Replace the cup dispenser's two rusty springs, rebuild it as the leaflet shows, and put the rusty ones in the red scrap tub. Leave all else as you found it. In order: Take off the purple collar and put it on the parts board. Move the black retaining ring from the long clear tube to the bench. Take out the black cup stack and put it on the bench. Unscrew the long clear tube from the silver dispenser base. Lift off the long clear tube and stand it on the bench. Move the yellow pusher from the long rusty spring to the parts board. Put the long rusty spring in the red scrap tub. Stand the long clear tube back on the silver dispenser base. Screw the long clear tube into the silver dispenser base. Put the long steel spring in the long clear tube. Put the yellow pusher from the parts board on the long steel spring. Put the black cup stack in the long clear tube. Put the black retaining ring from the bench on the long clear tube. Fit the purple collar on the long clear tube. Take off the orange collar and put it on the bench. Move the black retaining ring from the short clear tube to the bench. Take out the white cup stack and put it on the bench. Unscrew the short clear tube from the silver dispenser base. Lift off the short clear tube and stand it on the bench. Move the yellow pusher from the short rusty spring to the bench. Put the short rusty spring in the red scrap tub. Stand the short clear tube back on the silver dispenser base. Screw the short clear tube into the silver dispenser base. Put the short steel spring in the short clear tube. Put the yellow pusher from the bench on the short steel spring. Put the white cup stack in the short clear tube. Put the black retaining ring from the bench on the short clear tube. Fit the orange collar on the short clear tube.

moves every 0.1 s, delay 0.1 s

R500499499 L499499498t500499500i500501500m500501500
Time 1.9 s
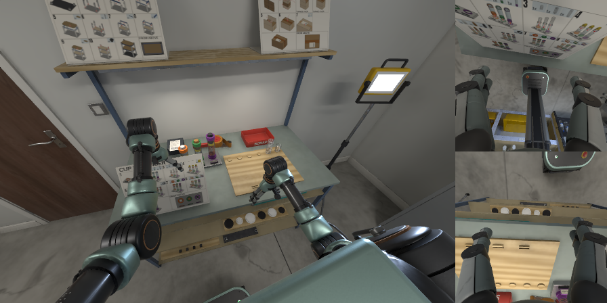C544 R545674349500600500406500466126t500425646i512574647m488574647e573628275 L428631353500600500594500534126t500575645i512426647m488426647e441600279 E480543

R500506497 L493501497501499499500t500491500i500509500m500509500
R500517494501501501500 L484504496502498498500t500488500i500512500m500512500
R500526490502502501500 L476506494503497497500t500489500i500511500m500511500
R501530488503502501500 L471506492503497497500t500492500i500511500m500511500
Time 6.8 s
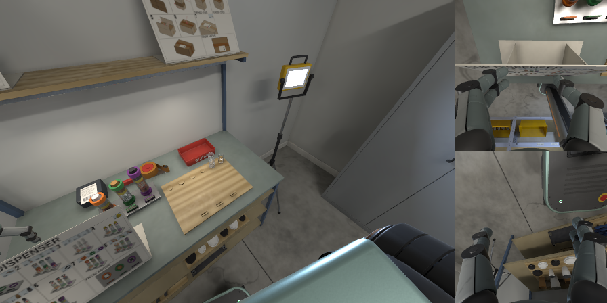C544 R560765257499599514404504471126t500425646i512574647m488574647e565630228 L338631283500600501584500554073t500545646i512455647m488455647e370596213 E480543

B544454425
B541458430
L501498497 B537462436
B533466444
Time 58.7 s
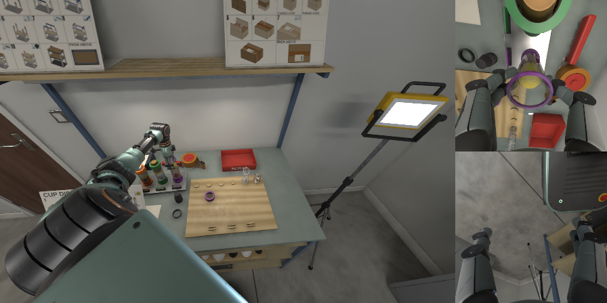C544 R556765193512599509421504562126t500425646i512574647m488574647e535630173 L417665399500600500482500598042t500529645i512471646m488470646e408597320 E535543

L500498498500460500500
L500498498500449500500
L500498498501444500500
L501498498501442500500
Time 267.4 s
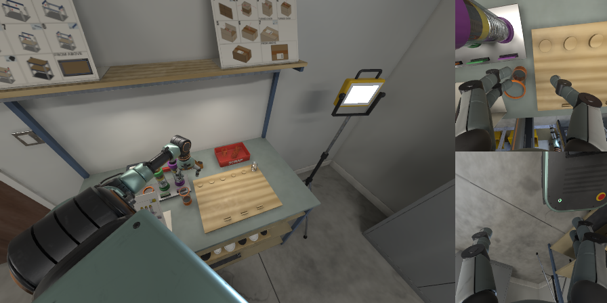C543 R557765194512599509421504562126t500425646i512574647m488574647e537631174 L445671381500600501598500519063t500541645i512461646m488461647e409607311 E535543

B484502516
hold
hold
hold
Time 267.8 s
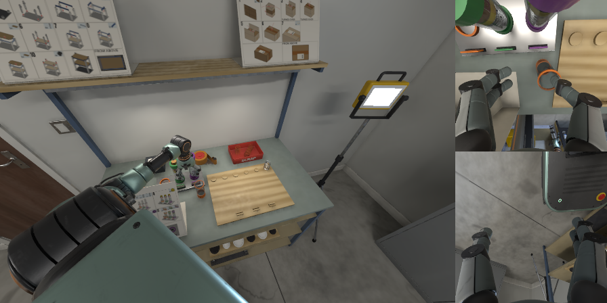C543 R558765194512599509421504562126t500425646i512574647m488574647e537631175 L445671382500600501598500519063t500541645i512461646m488461647e410607312 E535543

hold
hold
hold
hold
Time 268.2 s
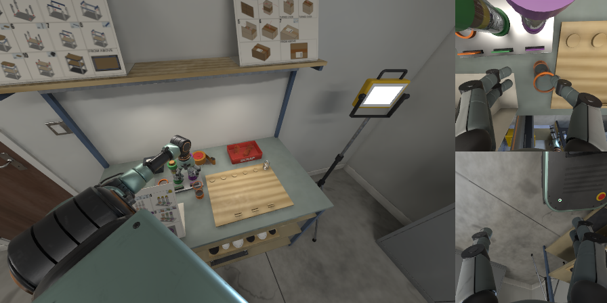C544 R556765193511599509421504562126t500425646i512574647m488574647e535630173 L444671381499600501598500519063t500541645i512461646m488461647e407607310 E535543

hold
hold
L507501497500504500500
L513502493500508500500
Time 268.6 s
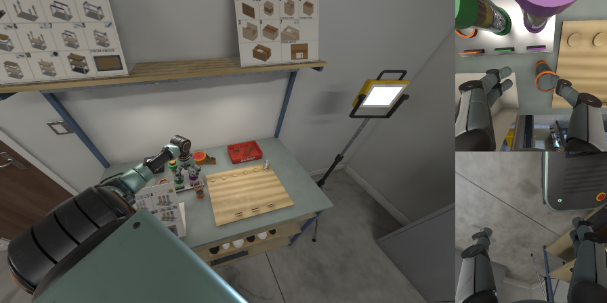C544 R556765193512599509421504562126t500425646i512574647m488574647e535630173 L444671381499600501598500519063t500541645i512461646m488461647e408607310 E535543

L520503488500513500500
L524503486499516500500
L521503488499513500500
R500500499 L515502492500508500500
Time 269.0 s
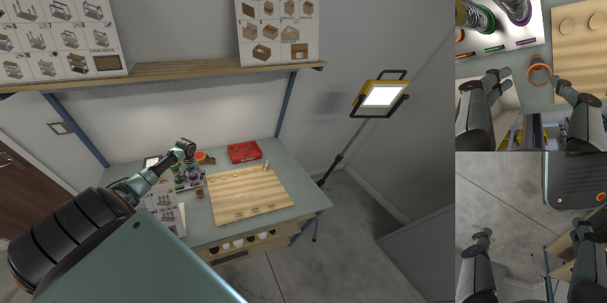C544 R556765193512599509421504562126t500425646i512574647m488574647e535630173 L452673377500600500600500501063t500541645i512461646m488461647e412612308 E535543

L507501496500504500500
L502500498
hold
hold
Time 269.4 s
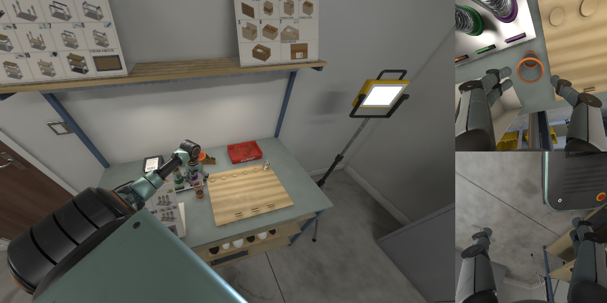C544 R556765193512599509421504562126t500425646i512574647m488574647e535630173 L455674375500600500600500493063t500541645i512461646m488461647e414614307 E535543

L500506499
L500514499
L501523499
L500530499
